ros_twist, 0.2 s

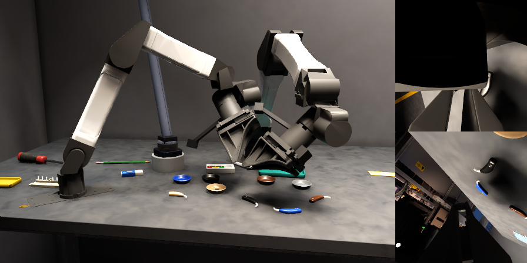R 292 29 94, 78 -13 -61, -36 70 -61, 11. L 328 41 90, -33 -63 -70, -18 77 -61, 13. Camera 907 -462 321, -83 52 -20, 53 85 0

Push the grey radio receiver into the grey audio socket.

right_twist: {linear: {x: -0.007, y: -0.001, z: -0.006}, angular: {x: 0.01, y: 0.08, z: 0.00}}
right_gripper: {position: 0.007}
left_twist: {linear: {x: -0.008, y: 0.000, z: -0.007}, angular: {x: -0.01, y: -0.01, z: 0.04}}
left_gripper: {position: 0.010}
